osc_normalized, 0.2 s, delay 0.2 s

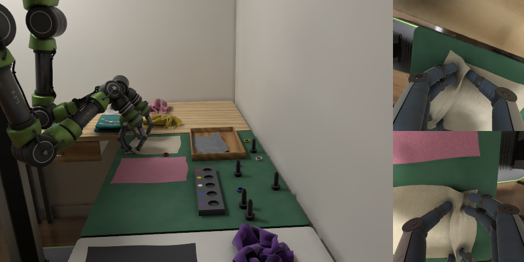R 387 93 17, 0 0 -100, -100 3 0, 22, tips 0 -18 146, 12 24 147, -12 16 147. L 402 235 18, 0 0 -100, 97 24 0, 15, tips 0 21 146, 12 -11 147, -12 -11 147. Base. Camera 590 -1149 509, 4 94 -33, 100 -5 -2

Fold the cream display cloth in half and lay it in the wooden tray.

[0.003, -0.002, -0.002, 0.000, 0.000, 0.000, 0.99, 0.000, 0.016, -0.001, 0.000, 0.000, 0.000, 0.000, -0.018, 0.000, 0.000, 0.000, 0.000, 0.000, 0.000, 0.000, 0.90, 0.000, 0.000, 0.000, 0.000, 0.017, 0.001, 0.000, 0.020, 0.001, 0.000, 0.000, 0.000]
